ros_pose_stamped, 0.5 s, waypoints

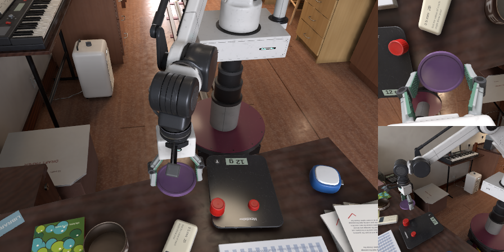R 767 -355 813, 0 0 -100, 0 -100 0, 94. Camera 1186 -396 1378, -72 12 -68, 15 99 2
pose: {position: {x: 0.7665, y: -0.3552, z: 0.8129}, orientation: {x: 1.000, y: 0.000, z: 0.001, w: 0.002}}
gripper: {position: 0.0939}

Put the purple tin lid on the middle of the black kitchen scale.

pose: {position: {x: 0.7680, y: -0.2315, z: 0.8094}, orientation: {x: 1.000, y: 0.000, z: 0.000, w: 0.000}}
gripper: {position: 0.0840}
